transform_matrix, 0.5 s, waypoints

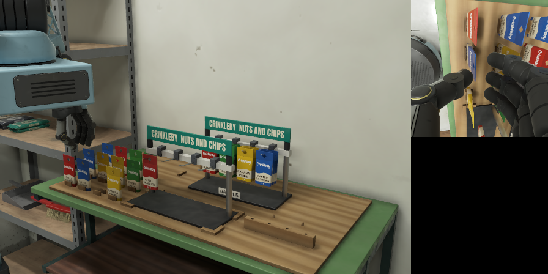R 380 515 192, 20 6 -98, 94 28 20, 18, tips 0 -22 176, 30 19 178, 0 19 178, -30 19 178. Camera -186 -925 614, 60 75 -26, 78 -62 0
matrix: -0.285 0.938 0.196 0.380 0.959 0.279 0.057 0.515 -0.001 0.204 -0.979 0.192; gripper: 0.018; thumb: 0.000 -0.022 0.176; index: 0.030 0.019 0.178; middle: 0.000 0.019 0.178; ring: -0.030 0.019 0.178

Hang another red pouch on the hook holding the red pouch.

matrix: -0.285 0.937 0.201 0.363 0.958 0.279 0.060 0.559 0.000 0.209 -0.978 0.167; index: 0.030 0.020 0.178; ring: -0.030 0.020 0.178
